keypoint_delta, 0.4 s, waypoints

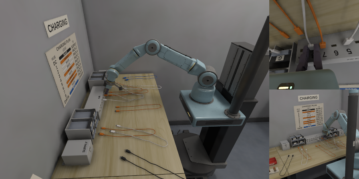R -231 651 984, -37 93 0, 3 1 -100, 14. Base. Camera 707, -1 54 84, 100 2 0

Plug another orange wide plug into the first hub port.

R502500499499500514500500484 B500500500
